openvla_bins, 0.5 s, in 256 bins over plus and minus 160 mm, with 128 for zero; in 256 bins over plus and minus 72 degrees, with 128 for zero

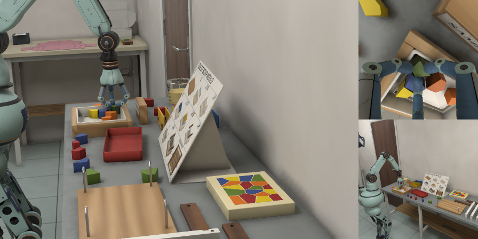R -251 -49 2265, 5 96 26, 24 25 -94, 21, tips 0 -19 132, 16 10 133, -16 8 133. Base. Camera 586, -3 -96 -26

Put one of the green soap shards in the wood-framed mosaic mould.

128 117 125 128 128 128 12 128 128 128 128 128 128 128 128 128 128 128 128
